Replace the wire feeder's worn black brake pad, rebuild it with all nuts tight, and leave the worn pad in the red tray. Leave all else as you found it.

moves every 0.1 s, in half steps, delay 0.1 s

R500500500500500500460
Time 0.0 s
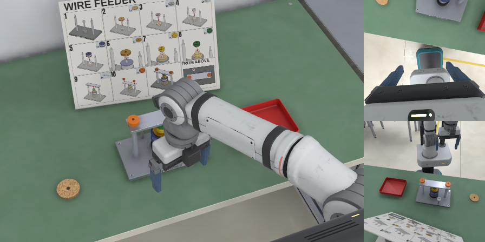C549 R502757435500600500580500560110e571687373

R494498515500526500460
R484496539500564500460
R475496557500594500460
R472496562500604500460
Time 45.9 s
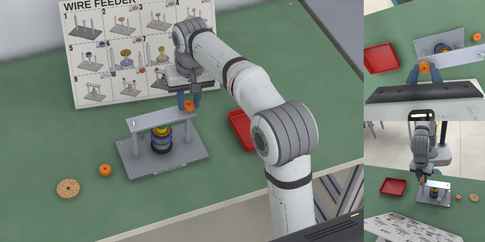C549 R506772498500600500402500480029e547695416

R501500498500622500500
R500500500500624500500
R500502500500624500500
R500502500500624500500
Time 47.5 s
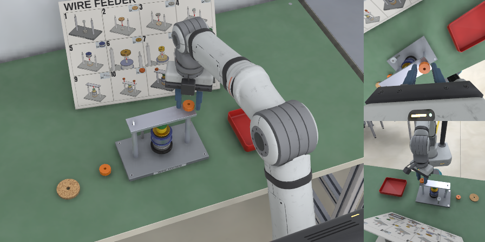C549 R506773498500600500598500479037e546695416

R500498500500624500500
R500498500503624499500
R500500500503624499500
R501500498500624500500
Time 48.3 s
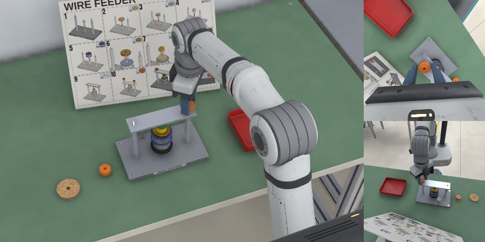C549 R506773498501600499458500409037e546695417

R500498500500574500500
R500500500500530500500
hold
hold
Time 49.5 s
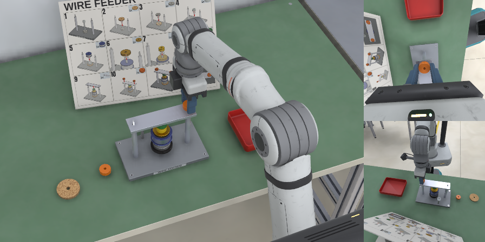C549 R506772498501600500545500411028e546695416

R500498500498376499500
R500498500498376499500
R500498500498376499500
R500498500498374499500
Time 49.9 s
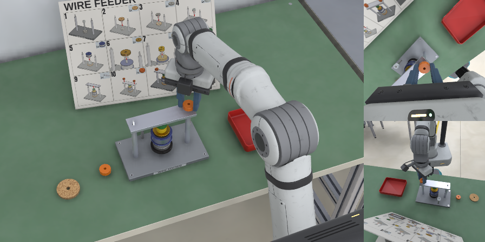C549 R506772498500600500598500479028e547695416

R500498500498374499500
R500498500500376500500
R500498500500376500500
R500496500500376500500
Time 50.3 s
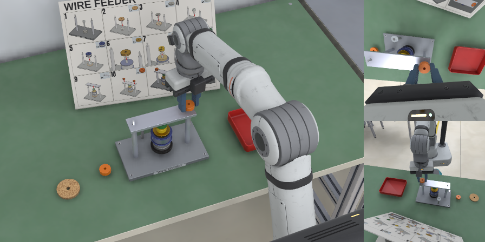C549 R506772498500600500584500554028e547695416

R500496500500374500500
R500496500500374500500
R500496500500376500500
R500496500500376500500
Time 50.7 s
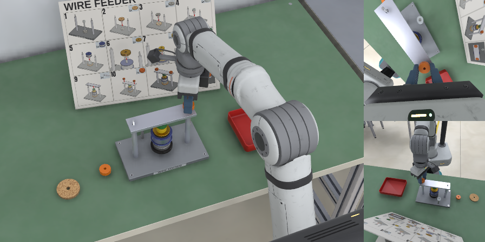C549 R506772498500600500499500600028e547695416

R500496500500376500500
R500496500500374500500
R500496500500374500500
R500496500500376500500
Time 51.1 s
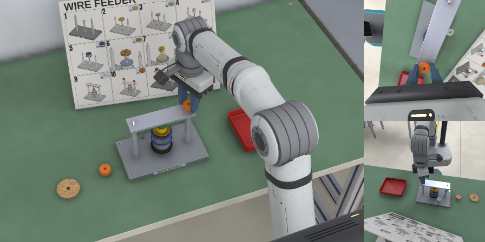C549 R506772498500600500421500562028e547695416

R500494500500376500500
R500494500500384500500
R501494498500424500500
hold
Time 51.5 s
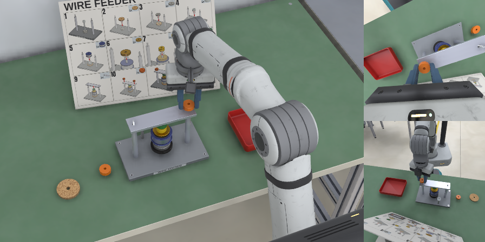C549 R506772498500600500401500483028e547695416

hold
hold
R501498498500550500510
R501500498500598500509
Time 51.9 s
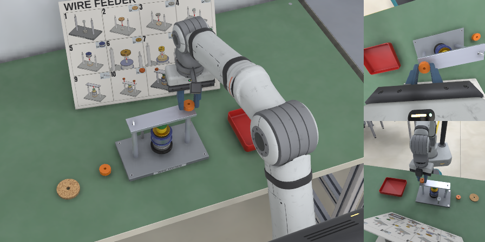C549 R506772498500600500402500480028e547695416

R500500500500622500500
R500500500501624498500
R500502500501626498500
R501502498500626500500
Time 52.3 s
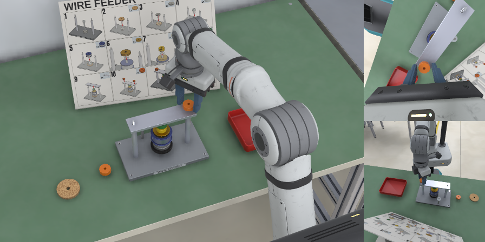C549 R506772498501600500421500562037e547695416

R501500498500624500500
R500500500500624500500
R500500500500624500500
R500500500500624500500
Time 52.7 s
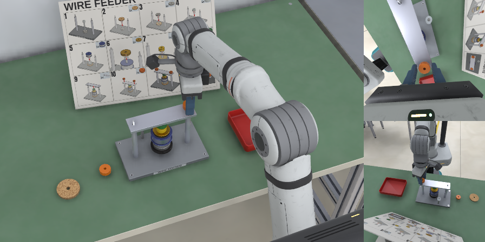C549 R506772498501600500488500599037e547695416

R500500500500624500500
R500500500500624500500
R500500500500626500500
R501498498500626500500
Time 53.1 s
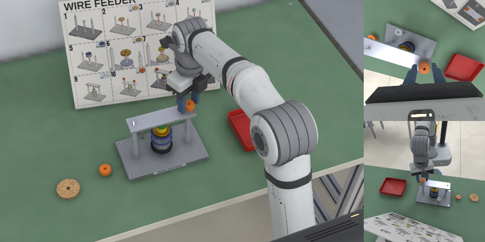C549 R506772498500600500570500572037e546695416

R500498500500624500500
R500500500502624501500
R500500500502624501500
R500500500500624500500
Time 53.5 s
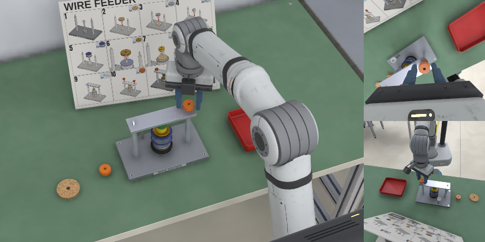C549 R506772498500600500598500479037e547695416

R500500500500624500500
R500500500500624500500
R501498498500624500500
R500498500500626500500
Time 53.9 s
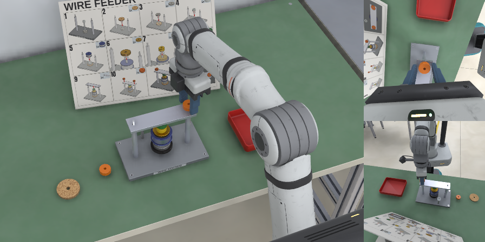C549 R506772498500600500545500411037e547695416

R500500500500626500500
R500500500500624500500
R500500500500624500500
R500500500501616498500
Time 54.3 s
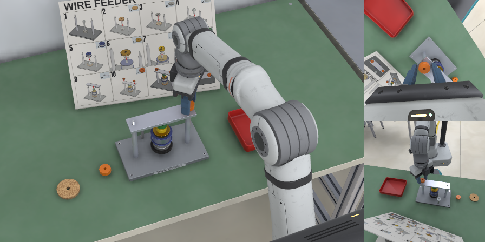C549 R506772498500600499459499409037e547695416

R500500500501576498500
hold
hold
hold
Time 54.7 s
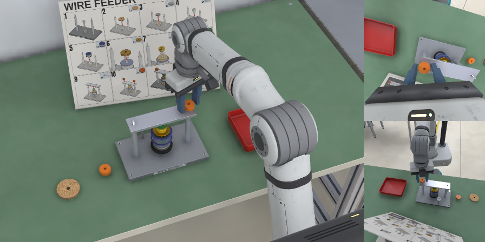C549 R506772498501600499423500436037e546695417

R500498500500450500481
R500498500500400500500
R500498500499378502500
R501500498499376502500
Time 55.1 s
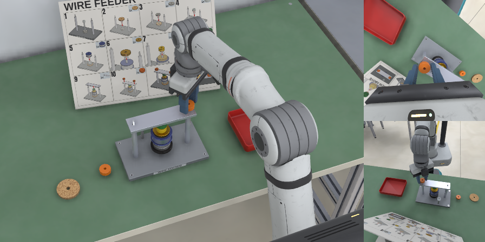C549 R506772498501600500459500409030e546695416

R500500500500376500500
R500498500500376500500
R500498500500376500500
R500498500500374500500
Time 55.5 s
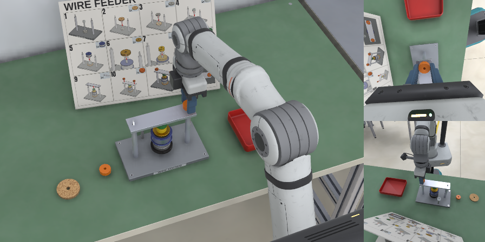C549 R506772498500600500545500410029e547695416

R500498500500374500500
R500498500500376500500
R500498500498376499500
R500498500498376499500
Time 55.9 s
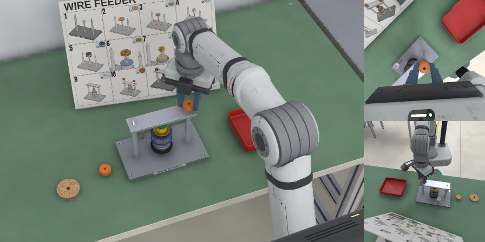C549 R506772498500600500598500479029e547695416

R500498500500374500500
R500498500500374500500
R500496500500376500500
R500496500500376500500
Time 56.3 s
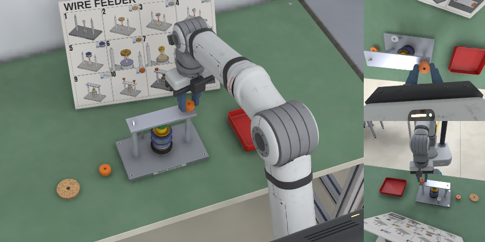C549 R506772498500600500577500563029e547695416

R500496500500376500500
R500496500500374500500
R500496500500374500500
R500496500500376500500
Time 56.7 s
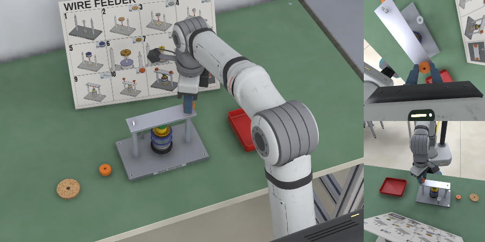C549 R507772498500600500510500599029e547695416

R500496500500376500500
R500496500500376500500
R500496500500376500500
R500494500500374500500
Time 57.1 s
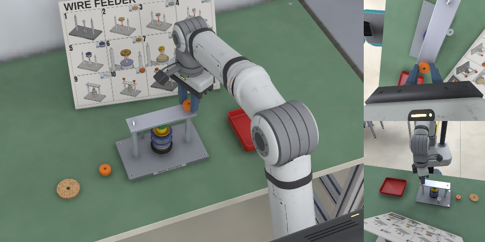C549 R506772498500600500422500562029e547695416

R500494500500374500500
R501494498500384500500
R501494498500426500500
R501494498500470500500
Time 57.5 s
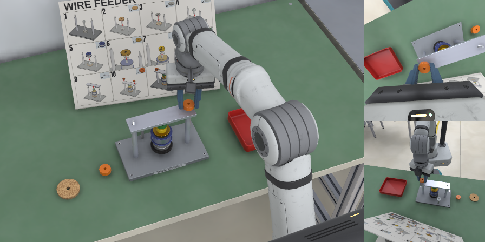C549 R506772498500600500401500483029e547695416

hold
hold
R501498498500550500510
R501500498500600500508
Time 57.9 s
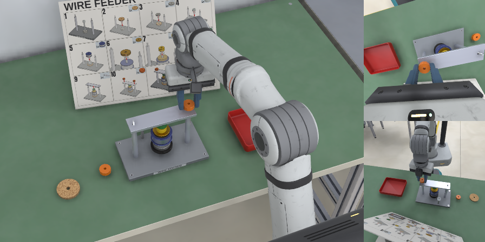C549 R506772498500600500403500478029e547695416

R500500500500624500500
R500502500500624500500
R500502500500624500500
R501500498500624500500
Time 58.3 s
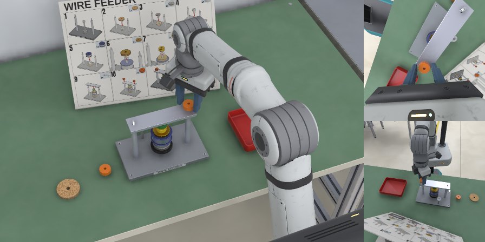C549 R506772498500600500422500562037e547695416

R500500500500624500500
R500500500500624500500
R500500500500624500500
R500500500500626500500
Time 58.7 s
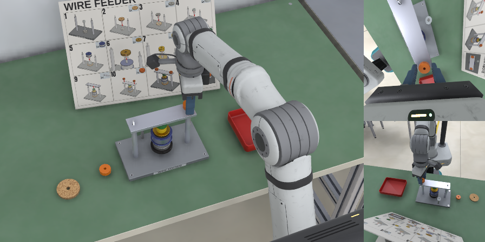C549 R506772498500600500499500600037e547695416

R500500500500626500500
R500500500500624500500
R500500500500624500500
R500500500500624500500
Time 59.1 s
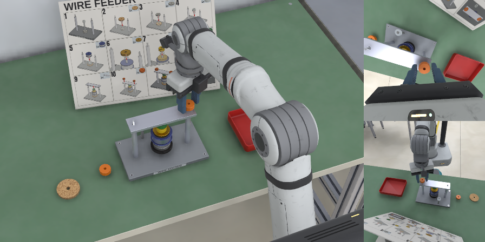C549 R506772498501600500578499563037e547695416

R501500498500624500500
R501500498500624500500
R500498500502624501500
R500498500502626501500
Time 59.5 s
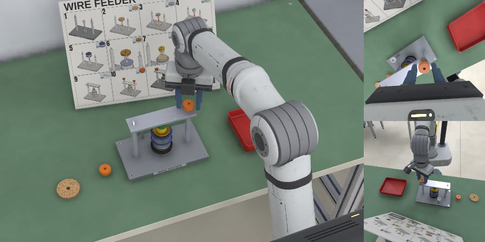C549 R506772498501600500598499479037e546695416

R500500500500626500500
R500500500499624502500
R500500500502624501500
R500498500502624501500
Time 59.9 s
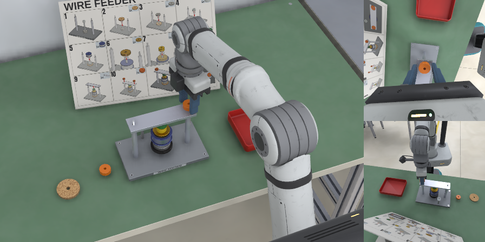C549 R506772498500600500545500411037e546695416

R500498500500624500500
R500500500500624500500
R500500500500624500500
R501500498500616500500
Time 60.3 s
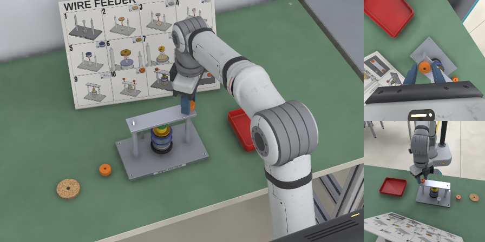C549 R506772498500600500459500409037e547695416

R502500501500576500500
R500500500
hold
R500500500500500500500
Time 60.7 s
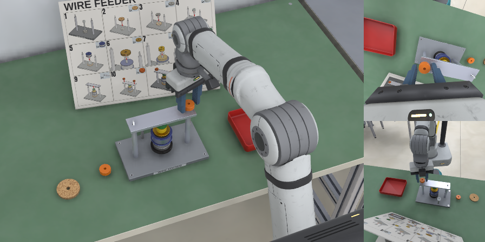C549 R506772498500600500423500436037e547695416

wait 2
R500498500500450500481
R500498500500400500500
R498498499500378500500
R500500500500376500500
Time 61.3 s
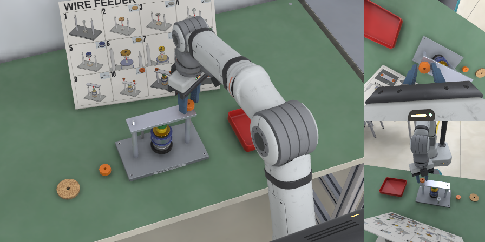C549 R506772498500600500440500420037e547695416

R500500500500374500500
R500498500500376500500
R500498500500376500500
R500498500500376500500
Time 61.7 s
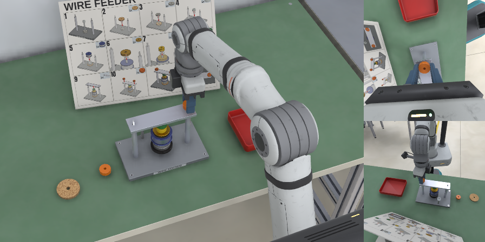C549 R506772498500600500535500406028e547695416

R500498500500374500500
R500498500498374499500
R500498500498376499500
R500498500500376500500
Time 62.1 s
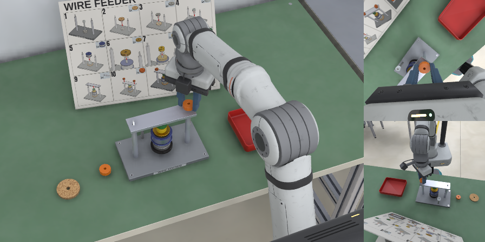C549 R506772498500600500595500469028e547695416

R500498500500376500500
R500498500500376500500
R500496500500374500500
R500496500500374500500
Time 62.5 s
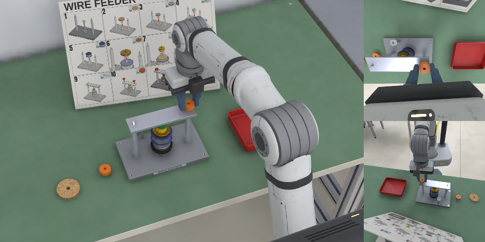C549 R506772498500600500590500544028e547695416

R500496500500376500500
R500496500500376500500
R500496500500376500500
R500496500500374500500
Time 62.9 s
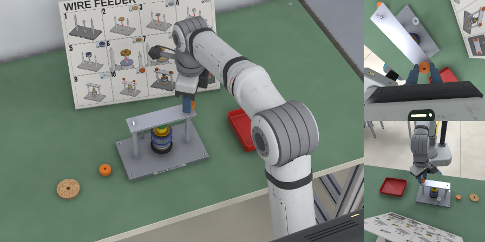C549 R506772498500600500511500599028e547695416

R500496500500374500500
R500496500500376500500
R500494500500376500500
R500494500500376500500
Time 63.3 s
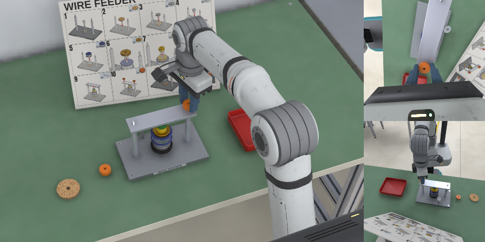C549 R506772498500600500429500570028e547695416

R500498500500376500500
R500502500500384500500
R501500498500424500500
R501500498500470500500
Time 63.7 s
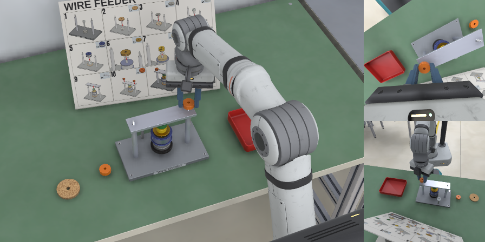C549 R506771498500600500400500501028e547695416

hold
hold
R500476500500520500500
R504456500500542500500
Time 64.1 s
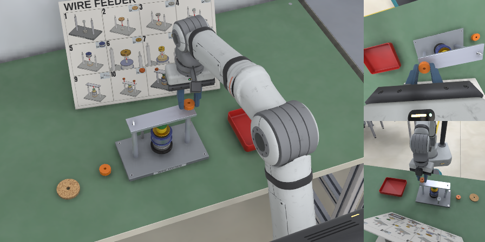C549 R506771498500600500402500478028e547695416

R523460499500556500500
R546484499500566500500
R564526502500580500500
R571564503500594500500
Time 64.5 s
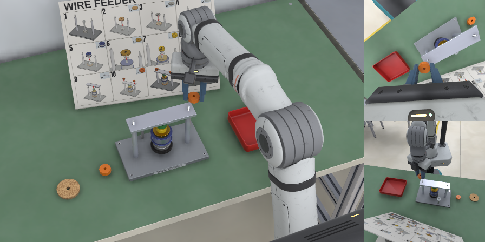C549 R511765498500600500401500515028e549694414

R564592502500600500500
R555600502501600498500
R542606502501600498500
R531610501501600498500
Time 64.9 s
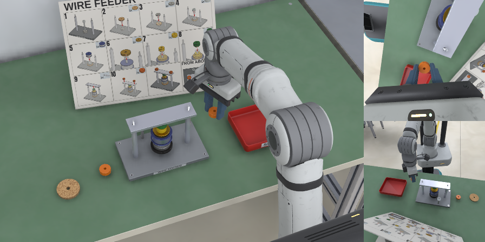C549 R524781498500600500433500575028e553694415

R521608500500596500500
R513596500500586500500
R506570501500564500500
R500544500500540500500
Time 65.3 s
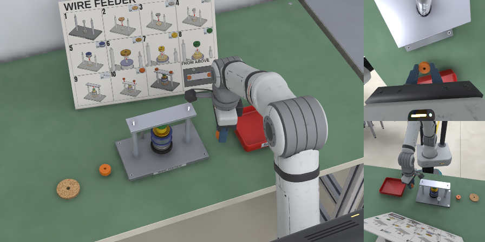C549 R529803498500600499495501600028e552697422

R500518500502518501500
R500506500
hold
R500506500498500499500
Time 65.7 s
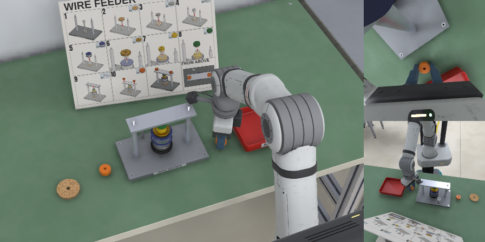C549 R529808498500600500514500599028e551698424

hold
hold
R500500500
hold
